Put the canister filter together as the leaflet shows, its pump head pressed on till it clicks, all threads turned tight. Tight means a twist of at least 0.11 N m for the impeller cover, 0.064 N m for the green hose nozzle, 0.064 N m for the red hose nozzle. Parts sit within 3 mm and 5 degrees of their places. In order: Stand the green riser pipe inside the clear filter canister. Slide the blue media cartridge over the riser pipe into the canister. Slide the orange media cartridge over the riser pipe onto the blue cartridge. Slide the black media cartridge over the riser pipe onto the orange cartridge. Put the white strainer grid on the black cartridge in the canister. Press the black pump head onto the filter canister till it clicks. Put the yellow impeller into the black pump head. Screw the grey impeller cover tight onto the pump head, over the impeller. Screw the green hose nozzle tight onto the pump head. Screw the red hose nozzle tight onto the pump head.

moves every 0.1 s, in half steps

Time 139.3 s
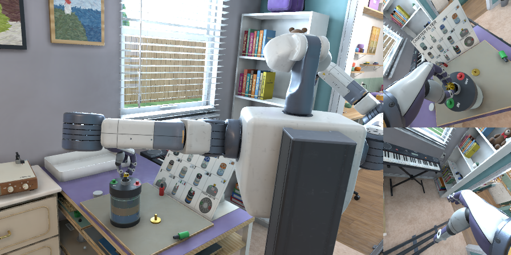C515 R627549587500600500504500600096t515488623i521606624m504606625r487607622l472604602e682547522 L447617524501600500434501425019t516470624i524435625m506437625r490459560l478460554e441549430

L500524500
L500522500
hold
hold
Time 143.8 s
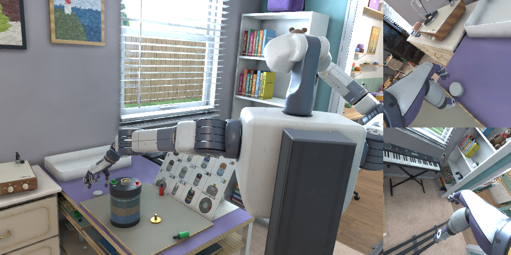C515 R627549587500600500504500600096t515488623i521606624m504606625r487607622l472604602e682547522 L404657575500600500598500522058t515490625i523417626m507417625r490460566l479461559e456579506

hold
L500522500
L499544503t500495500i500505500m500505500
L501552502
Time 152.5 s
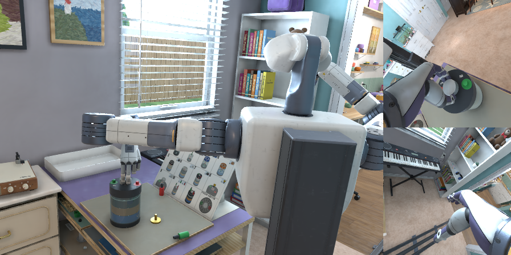C515 R627549587500600500504500600096t515488623i521606624m504606625r487607622l472604602e682547522 L448622523501600500480500598041t515483624i524427625m507427625r490457556l478459551e437559472

Lt500504500i500496500m500496500
Lt500506500i500492500m501491500r500501502l500501501
L500500500501500502500t500503500i500493500m500493500r500503504l500501503
Lt500501500i500496500r500502506l501503504
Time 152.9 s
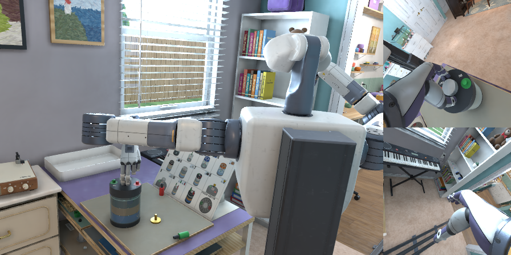C515 R627549587500600500504500600096t515488623i521606624m504606625r487607622l472604602e682547522 L448623524500600500481500598053t515488624i524419625m507419626r490459559l478460553e438559472

Lm499500500r500501504l501501505
hold
Lr500500502l501500503
L500498500500480500500r500500502l500500502
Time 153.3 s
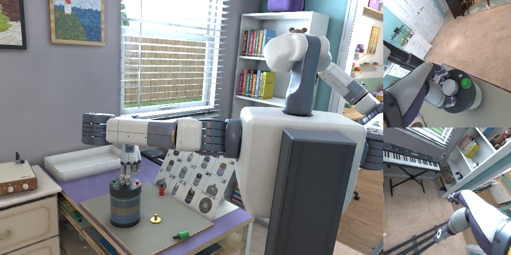C515 R627549587500600500504500600096t515488623i521606624m504606625r487607622l472604602e682547522 L448623524500600500481500598053t515487624i524419625m506420626r490460563l479461558e437559472

L500494500500448500500r500500502l500500502
L498494501500416500500r500500502
L497498499500396500500r500500502
L499500498502384499500
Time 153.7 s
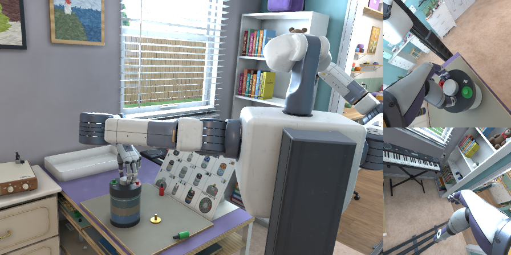C515 R627549587500600500504500600096t515488623i521606624m504606625r487607622l472604602e682547522 L448622524499600500429500570053t515487624i524419625m506420626r490460565l478461559e437557468

L499498498502380499500
L500498500502380499500e497476418
L500498500500382500500
L500498500502380499500e508472402
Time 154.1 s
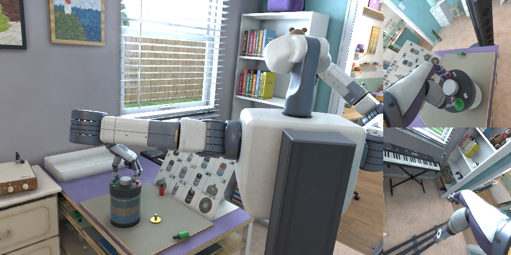C515 R627549587500600500504500600096t515488623i521606624m504606625r487607622l472604602e682548522 L447622524499600499400499494053t515487624i524419625m506420626r490460566l478461559e436553453

L499498498502380499500
L501500497502380499500
L501502497500382500500
L502500499503392501500
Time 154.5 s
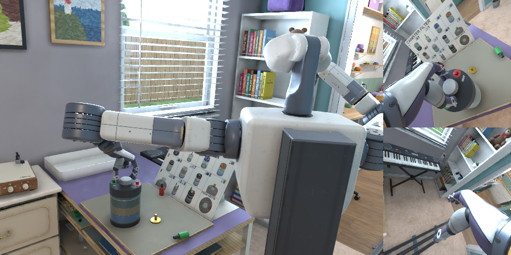C515 R627549587500600500504500600096t515488623i521606624m504606625r487607622l472604602e682547522 L447622524500600499436499423053t515487624i524419625m506420626r490460566l478461559e440545435

L503498501503410501500e522450456
L502500499501422502500
L500500500501434502500
L502500499502450499500
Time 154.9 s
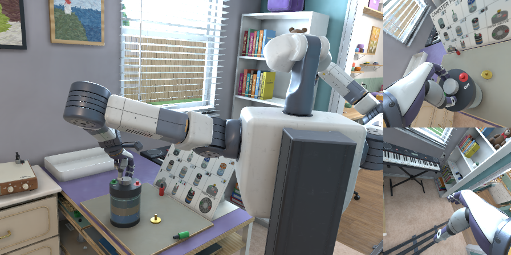C515 R627549587500600500504500600096t515488623i521606624m504606625r487607622l472604602e682547522 L447622523499600499483499401053t515487624i524419625m506420626r490460566l478461559e444532430

L503498501502462499500
L501500502500468500500e513440537
L503502501499472498500
L503500501501470497500
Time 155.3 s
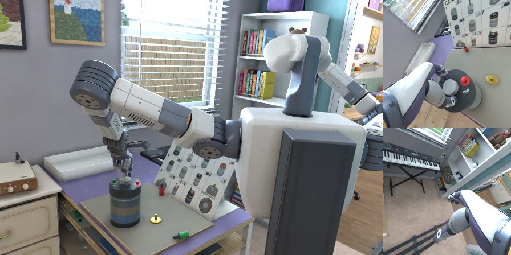C515 R627549587500600500504500600096t515488623i521606624m504606625r487607622l472604602e682547522 L448622524500600499504499400053t515487624i524419625m506420626r490460566l478461559e446521437

L500498500502470499500
L499500498501468502500
L499502498498458501500
L500502500498434501500
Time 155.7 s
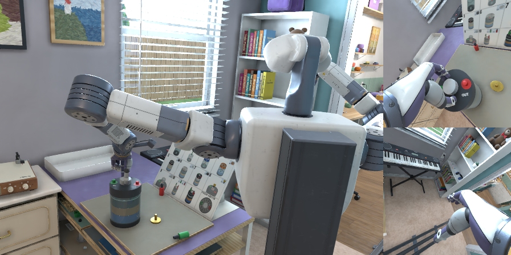C515 R627549587500600500504500600096t515488623i521606624m504606625r487607622l472604602e682547522 L448622523500600499531499405053t515487624i524419625m506420626r490460566l478461559e445529431

L499500503500414500500
L498498504501396502500
L499498503500386500500
L499498503500380500500
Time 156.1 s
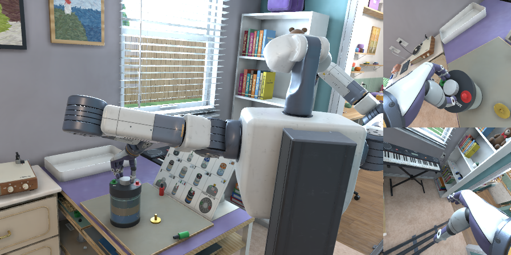C515 R627549587500600500504500600096t515488623i521606624m504606625r487607622l472604602e682547522 L447621524500600501586500449053t515487624i524419625m506420626r490460566l478461559e440541436

L500502500500378500500
L500502500497380499500
L502502499497384499500t500495500i500505500m500505500
L502504499497414499500
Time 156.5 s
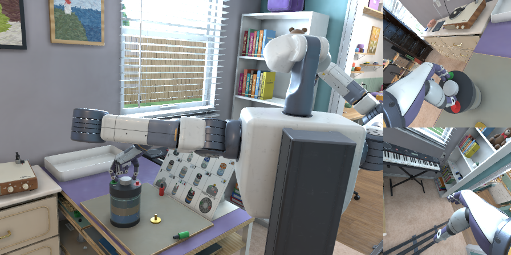C515 R627549587500600500504500600096t515488623i521606624m504606625r487607622l472604602e682547522 L447621524500600501596500526048t515485624i524422625m506422626r490460566l478461559e436552456

L502508499497450499500t500495500i500505500m500505500
L501506497497478499500t500496500i500505500m500505500
Lt500496500i500505500m500505500
Lt500501500i500505500m500501500
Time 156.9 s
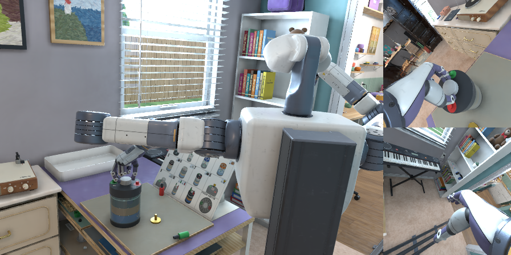C515 R627549587500600500504500600096t515488623i521606624m504606625r487607622l472604602e682547522 L447622524500600500591500541041t515483625i524427626m506426626r490460566l478461559e436555462

Lt500498500i500501500m500502499
Lt500492499i499502500m500504499r500500499l501500499
L502502499500516500500t501486498i499505499m500507498r500500497l501500497
L502502499500546500500t501484497i499506499m500507498
L500502500500578500500i499508498m500509498r500500497
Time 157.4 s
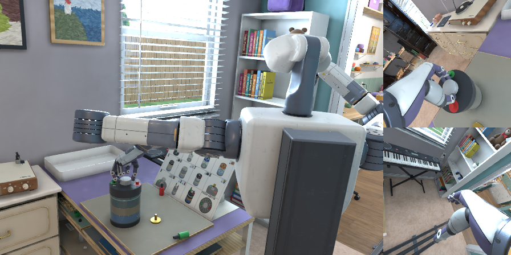C515 R627549587500600500504500600096t515488623i521606624m504606625r487607622l472604602e682547522 L447622524500600500598500521038t516481624i524427626m506427625r490460563l479461557e436554459

L500502500500600500500t500485497r500500497l500500498
L499502498500614500500l501500498
L499502498500622500500m500508498r500500497l501499498e523436392
L501502497500620500500r500499497l500499498
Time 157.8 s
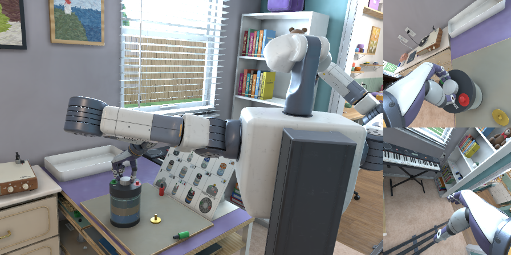C515 R627549587500600500504500600096t515488623i521606624m504606625r487607622l472604602e682547522 L447622524500600499584500446038t516481624i524428625m506428625r490460560l479460554e438543442

L501502497502618499500
L499502498502608499500t499485497r500499497l500500498
L499502498502588499500
L499502498500568500500r500499498l500499498
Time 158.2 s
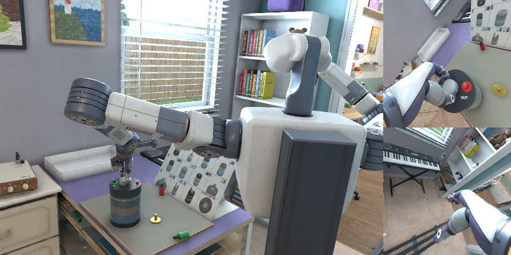C515 R627549587500600500504500600096t515488623i521606624m504606625r487607622l472604602e682547522 L448622524500600500531500405038t515480624i524427625m506427626r490459557l479460552e444531431

L499502498499556498500
L498502497501546497500e517424558
L494500494502532499500e525414579
L491500494501518502500e533410600
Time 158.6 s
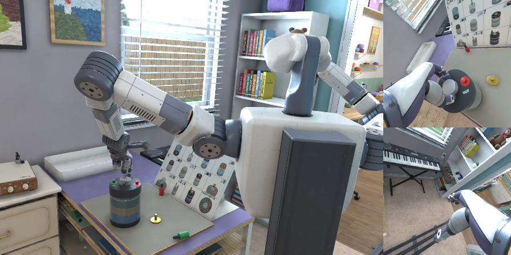C515 R627549587500600500504500600096t515488623i521606624m504606625r487607622l472604602e682547522 L447622523500600500503500400038t515480624i524427625m506427626r490458556l478459551e447516442

L497502499500514500500e539416621
L500504504500512500500e532444607
L501504506499512498500
L498502501499510498500
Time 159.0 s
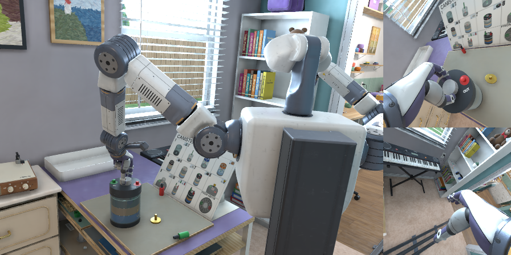C515 R627549587500600500504500600096t515488623i521606624m504606625r487607622l472604602e682547522 L448622524500600500494500400038t515481624i524427625m506427626r490458556l478459551e454503461

L497502499500512500500
L497502499500512500500
L497502499500512500500
L497502499500522500500
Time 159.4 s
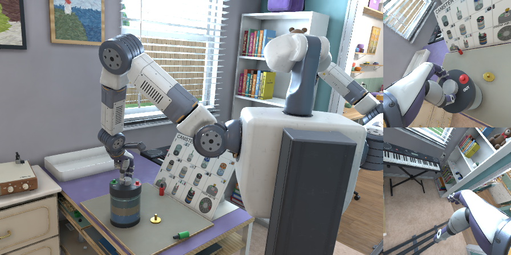C515 R627549587500600500504500600096t515488623i521606624m504606625r487607622l472604602e682547522 L448623524500600500485500401038t515481624i524427625m506427626r490458556l478459551e456502467

L497502499500540500500
L497502499500566500500
L497502499499588498500
L497504499499606498500
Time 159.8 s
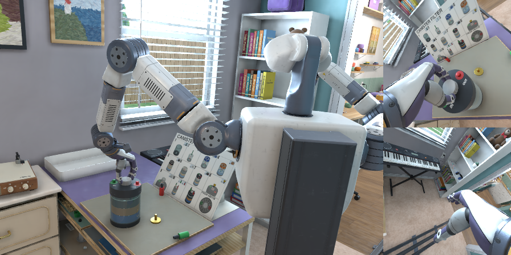C515 R627549587500600500504500600096t515488623i521606624m504606625r487607622l472604602e682547522 L448623524500600500440500420038t515481624i524427625m506427626r490458556l478459551e458503478

L497504499500616500500e500536573
L497504499500618500500
L497504499498620501500
L497504499498622501500e510536562
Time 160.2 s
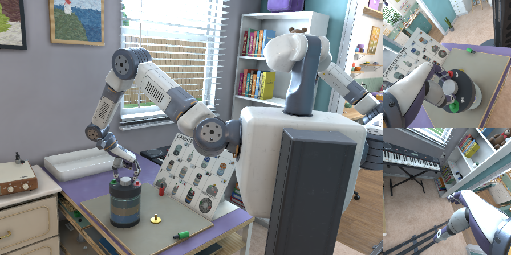C515 R627549587500600500504500600096t515488623i521606624m504606625r487607622l472604602e682547522 L448623524499600500401499490038t515481624i524427625m506427626r490458556l478459551e458510492

L497504499499622498500e509530549
L500504500499620498500e504526533
L498504501500620500500e504516521
L499504498500622500500e504510514
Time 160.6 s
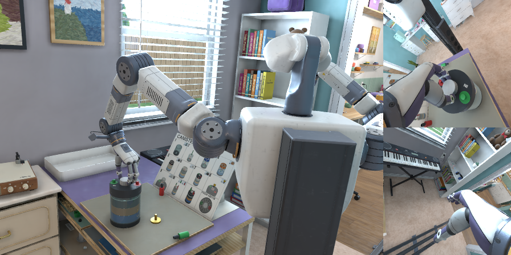C515 R627549587500600500504500600096t515488623i521606624m504606625r487607622l472604602e682547522 L447623523500600500425500567038t515481624i523428625m506428625r490458556l478459551e460514499

L500504500500622500500e500504504
L498504501500604500500e500500500
L498504501500570500500e494502494
L498504501500536500500t493485497i500507499r499499500
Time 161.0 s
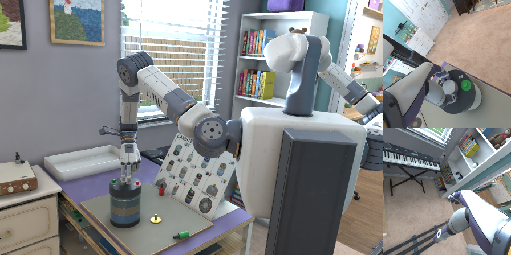C515 R627549587500600500504500600096t515488623i521606624m504606625r487607622l472604602e682547522 L447623523499600500477500597037t521481624i523428625m505428625r490458556l478459551e460514499

L498504501499516498500
Lt490485497i500506499
hold
Lt489485497i500505499
Lt492489498i500504499m501506498
L504502502502502499500t498496500i500501500m500502500
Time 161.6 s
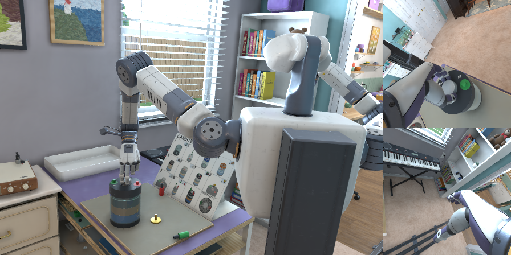C515 R627549587500600500504500600096t515488623i521606624m504606625r487607622l472604602e682547522 L447623523500600499481501598037t519481624i524429625m506428626r490457556l478459551e459515499

Lt501501500i500499500m500499500
Lt501503500i500497500m500497500
Lt500505500i500495500m500495500
Lt497506500i499492500m500492500r500501502l500500503
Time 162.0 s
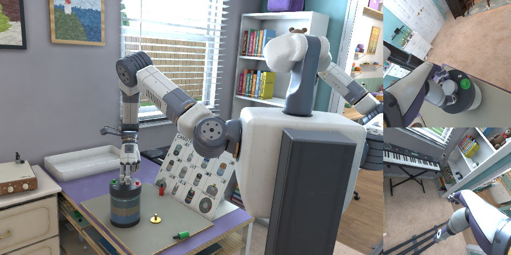C515 R627549587500600500504500600096t515488623i521606624m504606625r487607622l472604602e682547522 L447623524500600500481500598044t520484624i524426625m506424626r490457556l478459551e459514499

L500500500t497503500i500494500m500495499r500502506l500501503
Lt497501500r500501504l501502506
Lt498499500m501500500l500501504
Lr500500502l500500503
